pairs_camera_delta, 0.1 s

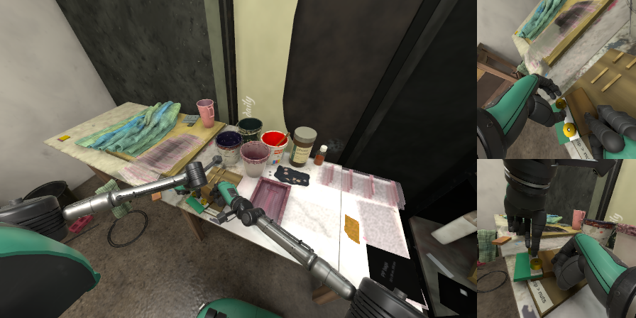R -109 147 670, -64 33 70, -19 -94 27, 0, tips 21 44 80, 17 51 125, 6 44 75, -10 40 66, -22 38 60. L -180 137 662, 6 72 69, 77 40 -49, 34, tips 16 -23 124, 24 -71 125, 6 -71 125, -10 -40 62, -21 -40 58. Base. Camera 596, -4 -73 -69

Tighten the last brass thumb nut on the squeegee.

R: position x=+2 y=+7 z=+5 rotation rx=-0.7 ry=+0.4 rz=-0.4 thumb thumb_x=+0 thumb_y=+0 thumb_z=+0 index index_x=-1 index_y=+0 index_z=+0 middle middle_x=+0 middle_y=+0 middle_z=+0 ring ring_x=+0 ring_y=+0 ring_z=+0 little little_x=+0 little_y=+0 little_z=+0 | L: position x=+0 y=+0 z=+1 rotation rx=+0.0 ry=-0.6 rz=+0.0 grip=+1 thumb thumb_x=-1 thumb_y=+0 thumb_z=+0 index index_x=+0 index_y=-1 index_z=-1 middle middle_x=+0 middle_y=+0 middle_z=+0 ring ring_x=-1 ring_y=+0 ring_z=+1 little little_x=+0 little_y=+0 little_z=+1 | base forward=+0 left=+0 turn_left=+0.0
